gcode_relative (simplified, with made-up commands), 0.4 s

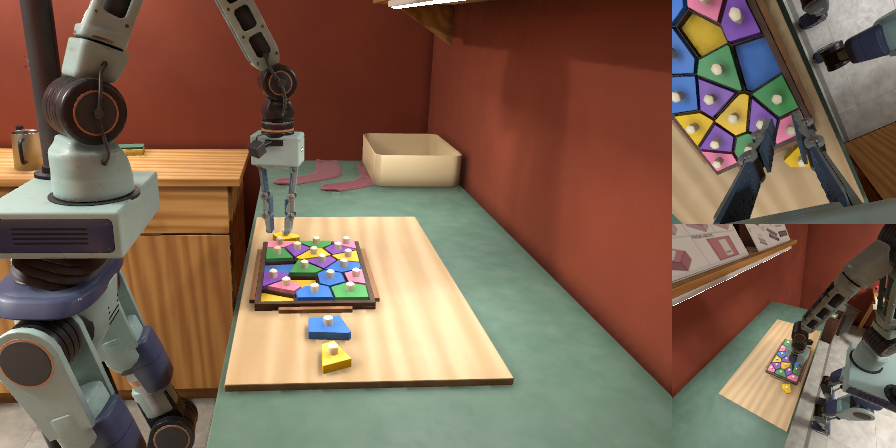R 343 135 89, 0 0 -100, -98 20 0, 25. Base. Camera 386 -1007 477, 6 94 -32, 100 -6 2

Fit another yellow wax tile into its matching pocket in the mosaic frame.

G91 G1 X6.7 Y74.5 Z-5.2 A0.3 B0.0 C0.5 S33.9
